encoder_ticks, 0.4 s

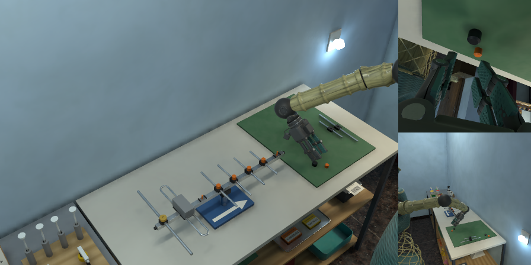R joints 114 46 40 93 -48 -102 27, 611 -385 882, -76 -4 -64, 4 -100 1, 36. Torso joints 597. Base. Camera 51 966 2231, 50 -55 -67, -74 -67 0
3349,2571,2498,3105,1501,882,2360,36,597,0,0,2048

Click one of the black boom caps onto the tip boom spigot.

3321,2559,2487,3091,1494,911,2346,36,597,0,0,2048
